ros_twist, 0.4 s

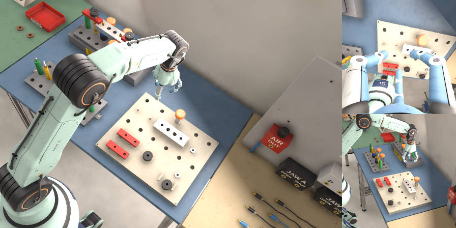R 540 -96 200, 0 0 -100, -33 -94 0, 55, tips 0 -35 146, 31 18 146, -31 18 146. Base. Camera -61 -377 1149, 48 18 -86, 57 -81 16

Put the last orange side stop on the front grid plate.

twist: {linear: {x: 0.061, y: -0.174, z: -0.104}, angular: {x: 0.00, y: -0.01, z: -0.59}}
gripper: {position: 0.055}
thumb: {thumb_x: 0.000, thumb_y: 0.000, thumb_z: 0.000}
index: {index_x: 0.000, index_y: 0.000, index_z: 0.000}
middle: {middle_x: 0.000, middle_y: 0.000, middle_z: 0.000}
cmd_vel: {linear: {x: 0.000, y: 0.000}, angular: {z: 0.000}}
